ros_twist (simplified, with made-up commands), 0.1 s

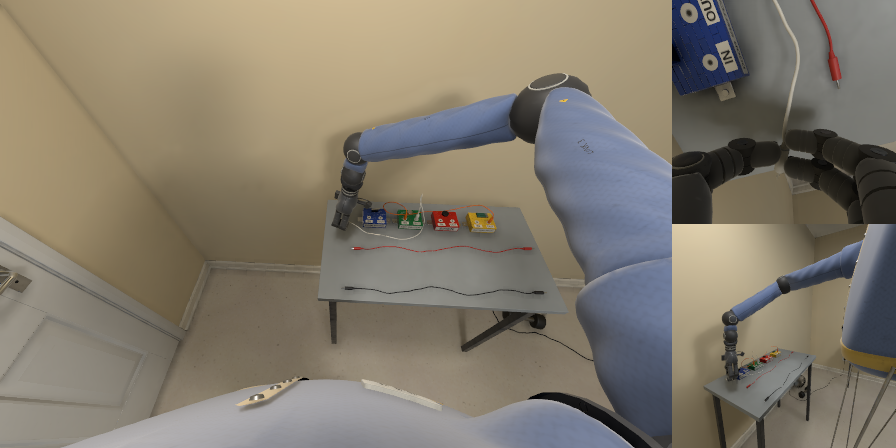R 778 12 68, 3 10 -99, -94 34 0, 3, tips 0 -15 159, 15 10 159, -15 11 161. Base. Camera 133 1 902, 60 4 -80, 6 -100 0

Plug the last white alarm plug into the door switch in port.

twist: {linear: {x: 0.036, y: -0.036, z: 0.121}, angular: {x: -0.11, y: 0.09, z: -1.73}}
gripper: {position: 0.000}
thumb: {thumb_x: 0.000, thumb_y: 0.012, thumb_z: -0.004}
index: {index_x: 0.000, index_y: -0.013, index_z: -0.006}
middle: {middle_x: 0.000, middle_y: -0.013, middle_z: -0.009}
cmd_vel: {linear: {x: 0.000, y: 0.000}, angular: {z: 0.00}}
